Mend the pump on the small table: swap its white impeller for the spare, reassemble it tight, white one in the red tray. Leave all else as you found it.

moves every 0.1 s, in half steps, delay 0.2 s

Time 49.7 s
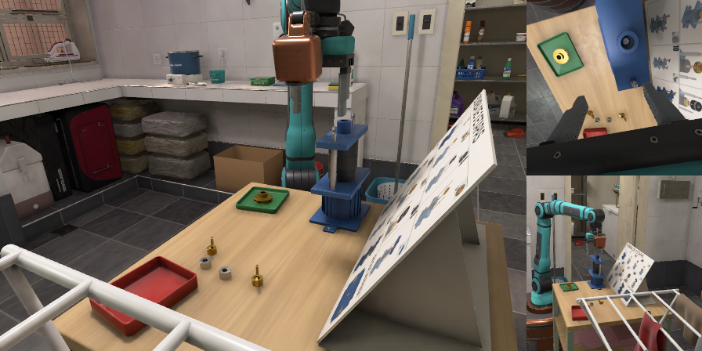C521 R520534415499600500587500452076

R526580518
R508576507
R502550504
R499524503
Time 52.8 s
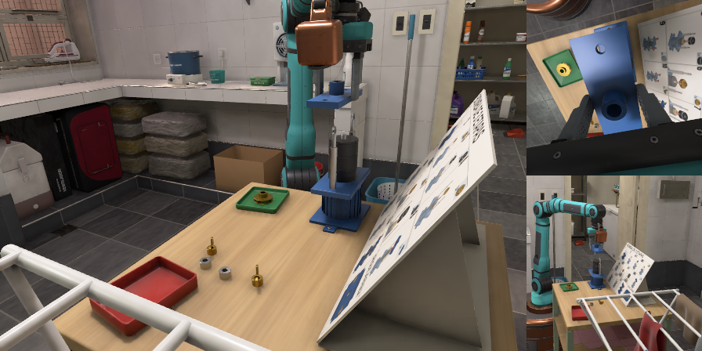C521 R525529420500600500588500452058

R414608465
R431622474
R448634481
R462640485
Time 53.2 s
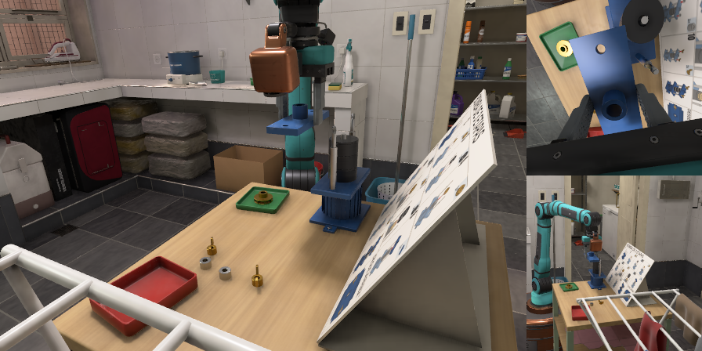C521 R509538412500600500588500452058

R472644490
R480644493
R489638497
R495624498
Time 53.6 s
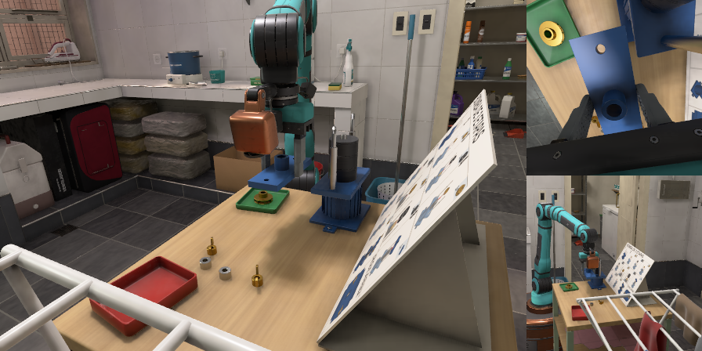C521 R500561408500600500588500452058

R498598501
R499570503
R499536503
hold
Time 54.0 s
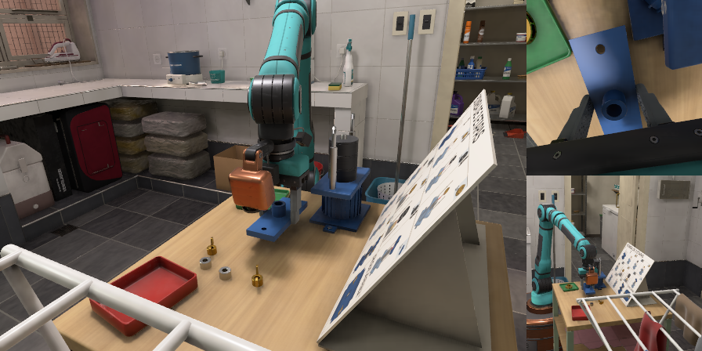C521 R498587407500600500588500452058

hold
hold
hold
R501500502500500500516
hold
